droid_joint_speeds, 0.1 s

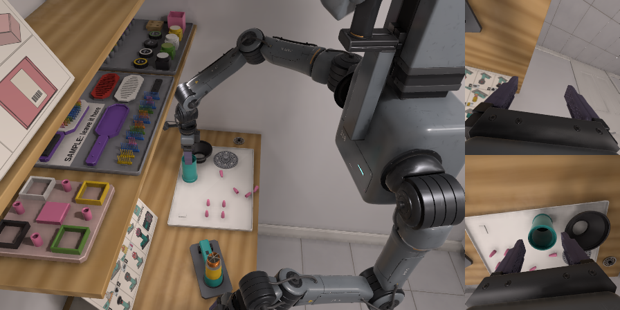R joints 88 49 -125 72 -54 10 -58, 514 -448 134, -1 0 -100, -10 -100 0, 72. L joints -5 0 5 120 6 -86 -11, 478 301 204, 47 6 -88, -2 100 6, 94. Torso joints 724. Base. Camera 515 698 1175, -11 -73 -67, -99 12 4

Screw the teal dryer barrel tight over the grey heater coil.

[0.00, 0.00, 0.00, 0.00, 0.00, 0.00, 0.00, 0.23, 0.00, 0.00, 0.00, 0.00, 0.00, 0.00, 0.00, 0.00, 0.000, 0.000, 0.000, 0.00]
